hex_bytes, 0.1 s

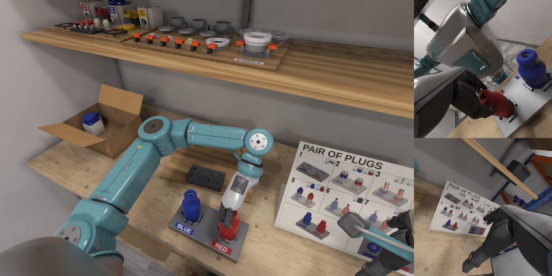R 267 326 121, 1 99 14, 80 -10 60, 96, tips 15 -12 123, 21 106 124, 4 106 125. L 65 523 290, 0 100 -1, 50 1 86, 37, tips 15 -20 125, 21 -73 126, 4 -71 125. Base. Camera 668, 0 65 76, 100 0 0

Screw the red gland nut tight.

8008008008008008000008008008008008008008008008008008008008048185C38B18018288017FF7CC8018007CA800800800800
